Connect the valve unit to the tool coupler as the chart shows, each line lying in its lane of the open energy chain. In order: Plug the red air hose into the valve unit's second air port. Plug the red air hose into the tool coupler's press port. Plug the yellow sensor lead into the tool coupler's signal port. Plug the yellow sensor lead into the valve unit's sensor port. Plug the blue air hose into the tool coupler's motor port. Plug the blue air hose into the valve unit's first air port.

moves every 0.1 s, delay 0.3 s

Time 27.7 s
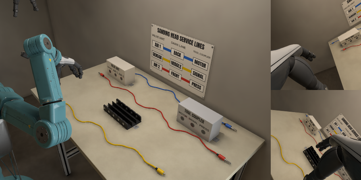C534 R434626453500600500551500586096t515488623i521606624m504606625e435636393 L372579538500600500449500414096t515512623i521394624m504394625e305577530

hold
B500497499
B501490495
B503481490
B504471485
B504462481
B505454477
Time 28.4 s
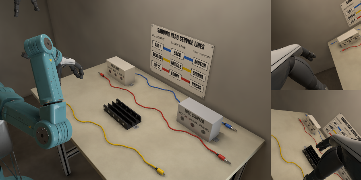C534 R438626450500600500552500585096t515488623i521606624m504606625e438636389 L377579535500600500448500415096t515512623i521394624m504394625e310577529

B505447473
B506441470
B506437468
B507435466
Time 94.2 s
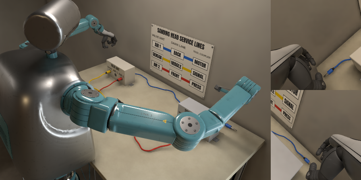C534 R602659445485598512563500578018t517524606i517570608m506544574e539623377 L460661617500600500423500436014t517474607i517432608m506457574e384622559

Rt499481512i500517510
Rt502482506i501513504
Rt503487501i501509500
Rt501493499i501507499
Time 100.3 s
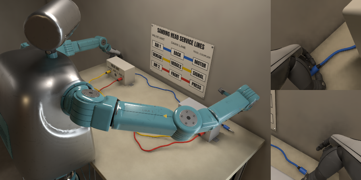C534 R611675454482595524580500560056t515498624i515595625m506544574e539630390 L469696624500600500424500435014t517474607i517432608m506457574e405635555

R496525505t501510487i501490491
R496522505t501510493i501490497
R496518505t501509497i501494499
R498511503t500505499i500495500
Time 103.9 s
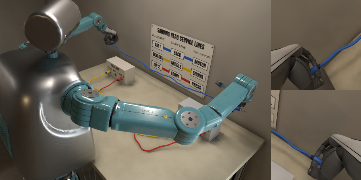C534 R608657446493599509577500564004t518533606i518559608m507545562e540621377 L459657624491599511423500436002t518466606i520442607m507457565e387620560

R477500476486500489500t500507496i502490494 L477500476510500509500
R477501475486500489500 L477502477510500509500
R478505476485500489500 L478506477510500509500
R479508477485500489500 L479509477510500509500
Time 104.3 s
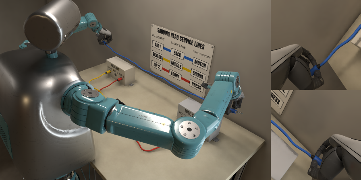C534 R599655435510599489577500564004t518533606i518558607m507545562e536618363 L449655615479594526423501436003t518466606i520442607m507456563e373619558

R480512479485500489500 L480513478510500510500
R481516479486500489500 L481517479510500510500
R481520479486500489500 L481520479510500509500
R481522479485500489500 L481522479510500509500
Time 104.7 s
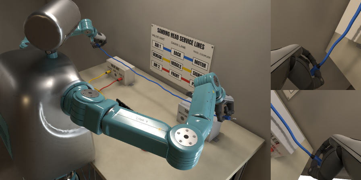C534 R590657425526591469577500564003t518534606i518558607m507545562e532618356 L440656605468586540423501436003t518466606i520442607m507456563e365619556

R481522479485500489500 L482522480510499509500
R482522480486500489500 L483523480510499509500
R485519483488501491500 L485520483509500508500
R488514486490501493500 L488515487507500507500
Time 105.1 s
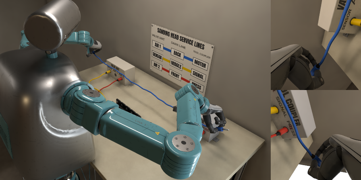C534 R582665416540578452577500564003t518534605i518559607m507545562e530620351 L432664597458574552423501436003t518466606i520442607m507456563e361621554

R493508492494500496500 L492509492
R497504496497500498500 L497505497501500502500
hold
hold
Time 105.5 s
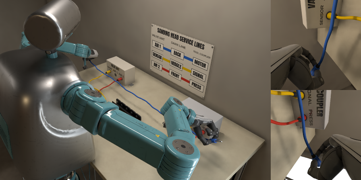C534 R577671409549564441577500564004t518534606i518559607m507545562e529623351 L426670590450563560423500436003t518466606i520442607m507456563e361623553

hold
R501500500
B497501500
B486503500
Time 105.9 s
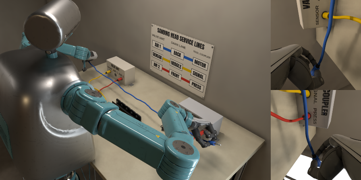C534 R576671408550562440577500564004t518534606i518559607m507545562e529623351 L426671590450562560423500436003t518466606i520442607m507456563e361624554

B471505500
L497499499 B461507500
B461508501
Rt499506498i502490495 B471506501
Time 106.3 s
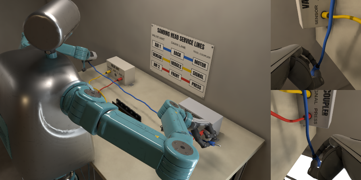C534 R573672407549563440577501564004t518534606i518559607m507545562e523623348 L423671588450562560423500436003t518466606i520442607m507456563e355624551

Rt498502499i501494497 B487503500
Rt499503499i502493496
Rt500504498i502491495
Rt500505497
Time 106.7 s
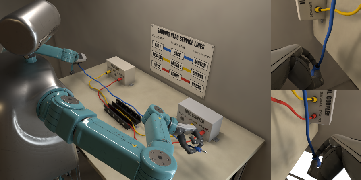C534 R559671399550562440577500564004t518533606i518559607m507545562e512623342 L408671581450562560423500436003t518466606i520442607m507456563e344623544

Rt500507496i501490494
Ri501489494
Lt502491496m500499499
hold
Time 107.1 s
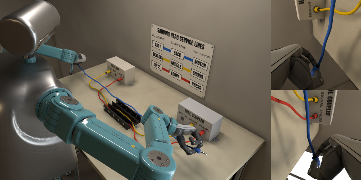C534 R560671400550562440577500564004t518533606i519559607m507545562e513623342 L410671581450562560423500436003t518466606i520442607m507456563e344624545

hold
R500500500 L500500500
hold
hold
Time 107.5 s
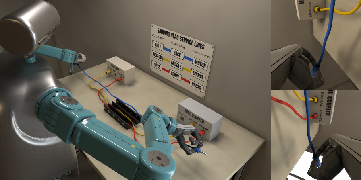C534 R560671400550563440577500564004t518533606i518559607m507545562e513623342 L410671581450562560423500436003t519467606i520442607m507455562e344624545

hold
hold
hold
hold
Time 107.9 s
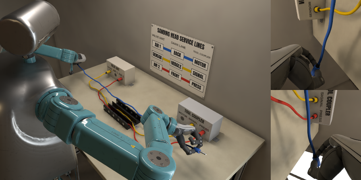C534 R560671400550563440577500564004t518533606i518559607m507545562e513623342 L410671581450562560423500436003t519467606i520442607m507455562e344624545

hold
Rt499506497i502490494
Rt499505498i502491495
Rt499503499i502493496
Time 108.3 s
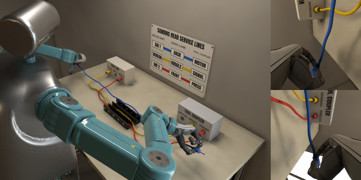C534 R560671400550563440577500564004t518533606i518559607m507545562e513623342 L410671581450562560423500436003t519467606i520442607m507455562e344624545

Rt499501499
Ri501494497
hold
hold
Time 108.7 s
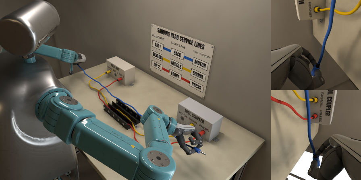C534 R560671400550563440577500564004t518533606i519559607m507545562e513623342 L410671581450562560423500436003t519467606i520442607m507455562e344624545

hold
hold
hold
hold
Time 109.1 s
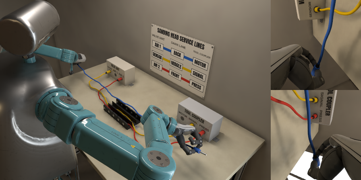C534 R560671400550563440577500564004t517533606i519559607m507545562e513623342 L410671581450562560423500436003t520467606i520442607m507455562e344624545

hold
hold
R501510498 L499510502
R502520497501500501500 L498521503499500499500
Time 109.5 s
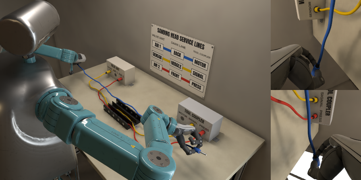C534 R560671400550563440577500564004t517533606i519559607m507545562e513623342 L410671581450562560423500436003t520467606i520442607m507455562e344624545

R503526497504500503500 L497527503496500496500
R502527498508500506500t499503498i501493496 L497527503493500494500
R501525498510500508500t499504498i501492496 L498525502490500492500
R501522498510500508500t500505498i502491495 L499522501490500491500
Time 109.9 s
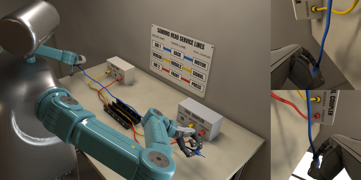C534 R561677399549564440577500564004t517533606i519559607m507545562e512624342 L409677582451564559423500436003t520467606i520442607m507455562e344625544

R501517500509499507500t500506497i502490494 L500517500491501492500
R499513503507497505500t500508497i502489494 L502513499493502495500
R497507509504494503500t500508496 L508507495496506497500
R494502515501491501500 L514502491499510499500
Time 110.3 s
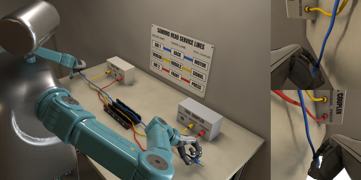C534 R561687399542576449577500564004t517533606i519558607m507545562e511624340 L409687582458576551423500436003t520467606i520442607m507455562e341625543

R492498519500487500500t500506497i501491495 L517499489500513500500
R492498520500485500500t500502499i501494496 L518499488500515500500
R493498519500483500500t499501499i500495497 L517498489500517500500
R493497518500482500500 L515498490500518500500
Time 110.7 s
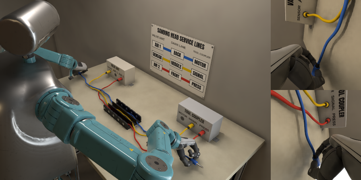C534 R559689404544579457570500571004t517533606i519558607m507545562e510624340 L414689579466579551417500444003t520467606i520442608m507455562e341625543

R493497516500482500500 L515497491499519500500
R494497516500482500500t500502499 L515497491499519500500
R494497516501481500500 L515497491499519499500
R494497516501481500500 L514498491499519499500
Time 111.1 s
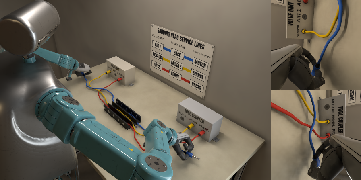C534 R556688412553579469551500586005t517532607i518559607m507545562e510623338 L421689575479579558406499466004t520467606i520442608m507455562e340624543

R494497515500482500500 L514498491499519500500
R495497515500482500500 L514498492499519500500
R495498516500482500500 L515498492499519500500
R494498516500482501500 L514498492499519500500
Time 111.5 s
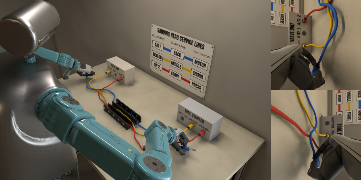C534 R554687419560579484526500597005t517532607i518559607m507545562e509622337 L428688571496580560400499493003t520467606i520442608m507455562e338622542

R494497516500481500500 L515497491499519500500t500491496i501511494
R495496516501481500500 L515497491499518500500
R494496518501482499500 L517496491500518499500
R494495520501482497500 L518495491502518498500
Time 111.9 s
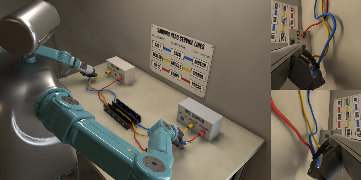C534 R552686427562579500500500600005t517532607i518558607m507545562e509621337 L435687568512580558402499521003t520467606i520442608m507455562e339621542

R494494521502482496500 L519495490503518497500
R494493521503482495500e507496509 L520494489504518497500e511498505
R493492522503483493500 L521493490505516496500e513497506
R494491523503483492500 L521492490506516495500
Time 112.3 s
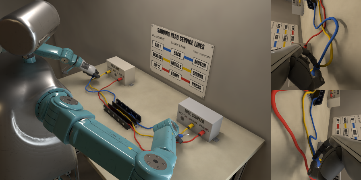C534 R549684435562577517473499596005t517532607i518558607m507545562e511621339 L442685564528579554411500546003t519467606i521442608m507455562e342622544

R493493522503483493500 L521493490506515496500
R494492521504484494500 L520493490505515496500
R495493517503487495500 L517494492504512497500
R497495513502491496500 L512496494503509497500
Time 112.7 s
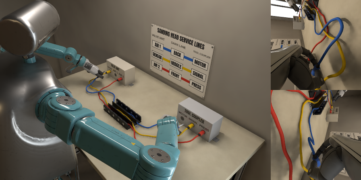C534 R547680445562570536450499587005t517532607i518558607m507545562e514620344 L452682560545573551424501565003t519467606i521442608m507455562e347621546

R498498507501495497500 L506498496502505498500
R499499503
hold
hold
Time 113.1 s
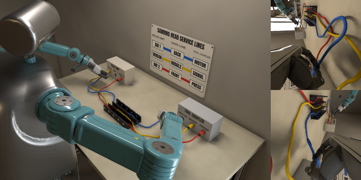C534 R545678452559564549437500577005t517532607i518558607m507545562e516619347 L459680556556568547436500576003t519467606i521442608m507455562e351622547

L500500500
R501502500499500501500t499503498i501494497 L501501501499500501500t502488495i500513492
R502505501497499503500t500504497 L501503502498499503500t502488494i500514491
R502509503495499506500i502493496 L502506503496499505500
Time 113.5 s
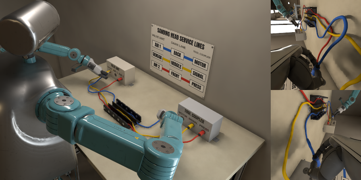C534 R545678453559563549436500577005t517532607i518558607m507545562e516619347 L459679556557568547436500577003t519467606i521442608m507455562e351622547

R503513505494499508500 L503509505494498507500i503513492
R504514506493499509500 L504511506493498508500
R504513506492499509500e508501519 L504511506494498508500
R504512506493499508500 L505510506495499507500
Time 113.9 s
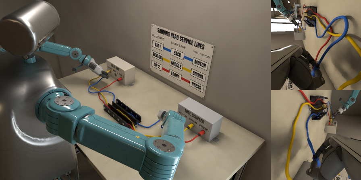C534 R546681454554571546435500576004t517533606i519559607m507545562e518621351 L459682557551574544435500576003t520467606i518442607m507455562e354623548

R506511507495499505500 L507509507496499505500
R506510505497500503500 L506508506
R504504503
hold
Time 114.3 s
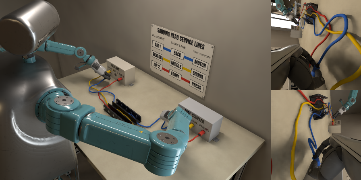C534 R547687456545580540434500575004t517533606i520559607m507545562e520622358 L461687560543582538434500575003t520467606i518442607m507455562e360624549

L500499500
hold
hold
hold
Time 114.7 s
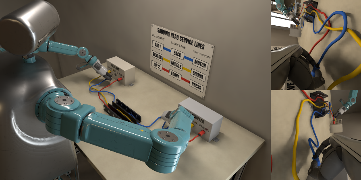C534 R548688457544581539434500575004t517533606i520559607m507545562e521623360 L462688560542582538433500575003t520467606i518442607m507455562e361625549

hold
hold
L503502497
L505503494t500488494
L504502495
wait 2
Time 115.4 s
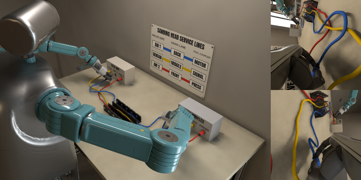C534 R548688457544581539434500575004t517533606i520559607m507545562e521623359 L463688560542582538433500575003t520467606i518442607m507455562e362625549

hold
R502499501 L501500501
R503499502 L502500502
R504499503 L503500503
R504499503 L503500504
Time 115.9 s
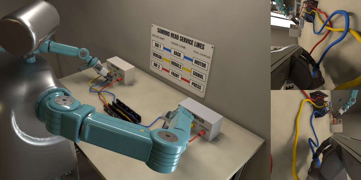C534 R548688457544581539434500575004t517533606i520559607m507545562e521623360 L464688559542582538433500575003t519467606i518442607m507455562e363625549

R504499503 L503499504
R503499503 L502498504
R502499503 L501497504
hold
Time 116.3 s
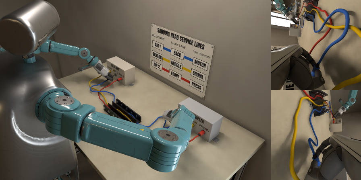C534 R550687458544581539434500575004t518533606i520559607m507545562e521623361 L465688560542582538433500575003t519467606i518442607m507455562e364626549

R501500501i500493496
Rt500505497i500491495
Lt499488494i503514491
Rt500503498i501493496
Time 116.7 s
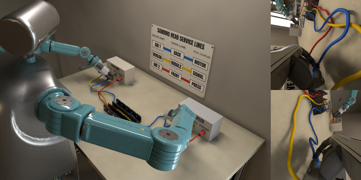C534 R551687459544581539434500575004t518533606i520558607m507545562e521623362 L465688561542582538434500575003t520467606i519442607m507455562e364625549

hold
L500499501
L499499500
L498499498
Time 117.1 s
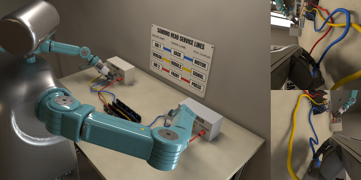C534 R551687459544581539434500575004t518533606i518559607m507545562e522623362 L465688561542582538434500575003t520467606i518442607m507455562e364625549

L497500497
hold
hold
hold
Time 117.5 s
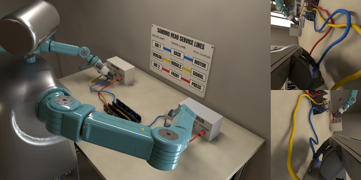C534 R551687459544581539434500575004t518533606i518559607m507545562e522623362 L464687560542582538433500575003t519466606i518442607m507455562e363625549

L499501499
L499503498
L499504498
L501503499
L502502500
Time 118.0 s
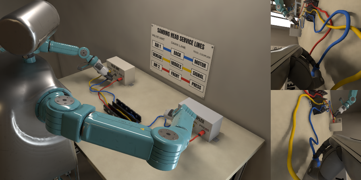C534 R551687459544581539434500575004t518533606i518559607m507545562e522623362 L464688560542582538433500575003t519466606i518442607m507455562e363625549

L503501502
L503499503
L503497504
L502496504
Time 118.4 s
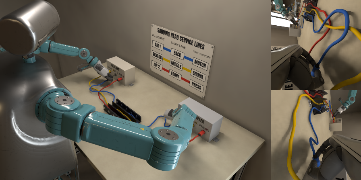C534 R551687459544581539434500575004t518533606i518559607m507545562e522623362 L464689560542582538433500575003t519466606i518442607m507455562e363626549

L502497504t499488495
hold
L500500500500500500500
L501501500
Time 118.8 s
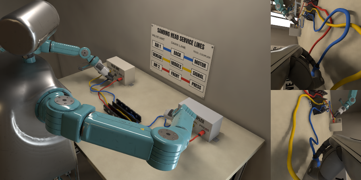C534 R551687459544581539434500575004t518533606i518559607m507545562e522623362 L465688561542583538434500575003t519466606i518442607m507455562e364626549

hold
hold
hold
hold
